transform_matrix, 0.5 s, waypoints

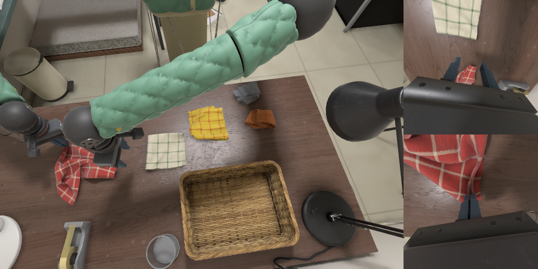R 677 -489 26, 0 0 -100, 33 -94 0, 2. L 789 -213 147, -1 1 -100, 99 -12 -1, 46. Base. Camera 997 16 740, -40 2 -92, 9 100 -1
right matrix: 0.943 0.332 0.003 0.677 0.332 -0.943 0.002 -0.489 0.004 -0.001 -1.000 0.026; gripper: 0.002
left matrix: 0.120 0.993 -0.007 0.789 0.993 -0.120 0.005 -0.213 0.004 -0.008 -1.000 0.147; gripper: 0.046
base: 0.000 0.000 0.000

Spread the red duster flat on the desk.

right matrix: 0.967 0.255 -0.002 0.632 0.255 -0.967 0.004 -0.471 -0.001 -0.004 -1.000 0.026; gripper: 0.000
left matrix: 0.138 0.990 -0.003 0.793 0.990 -0.138 0.000 -0.271 0.000 -0.003 -1.000 0.135
